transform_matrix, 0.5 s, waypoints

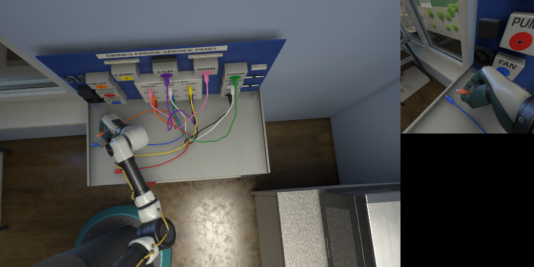R 492 -311 67, 0 58 -81, 100 -3 -2, 2, tips 16 35 125, 16 58 126, 7 45 64, -10 43 57, -22 41 52. Base. Camera 142 -557 1270, 16 -7 -98, -41 -91 0
matrix: 0.038 0.999 0.004 0.492 0.811 -0.033 0.585 -0.311 0.584 -0.019 -0.811 0.067; gripper: 0.002; thumb: 0.016 0.035 0.125; index: 0.016 0.058 0.126; middle: 0.007 0.045 0.064; ring: -0.010 0.043 0.057; little: -0.022 0.041 0.052
base: 0.000 0.000 0.000

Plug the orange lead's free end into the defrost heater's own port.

matrix: 0.422 0.878 0.227 0.490 0.742 -0.478 0.470 -0.325 0.521 -0.030 -0.853 0.122; gripper: 0.000; thumb: 0.018 0.046 0.121; index: 0.018 0.046 0.122; little: -0.021 0.041 0.052
base: 0.000 0.000 0.001
